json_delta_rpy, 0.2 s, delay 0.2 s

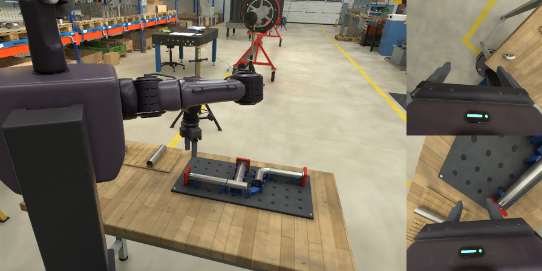R 332 -424 112, 0 0 -100, -99 -14 0, 56. L 441 325 309, 0 0 -100, 0 -100 0, 110. Base. Camera -690 -119 713, 85 -30 -44, -32 -95 3

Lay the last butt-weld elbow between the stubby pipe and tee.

{"right": {"position": {"x": 13.6, "y": 52.9, "z": 0.5}, "rotation": {"roll": -0.1, "pitch": 0.0, "yaw": -0.8}}}
